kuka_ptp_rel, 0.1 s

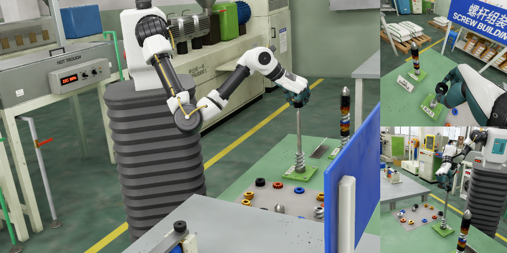R joints 12 29 121 24 -87 48, 488 -308 280, 16 33 -93, 90 -44 0, 17, tips 15 25 124, 15 69 125, 6 45 62, -10 43 56, -22 42 51. Torso joints 410. Base. Camera 38 -1714 728, 4 94 -33, 99 -8 -11

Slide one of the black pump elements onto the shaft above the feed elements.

PTP_REL {A1 -1.12, A2 -0.51, A3 -0.91, A4 -0.54, A5 1.85, A6 -0.99}
GRIP(1.7)
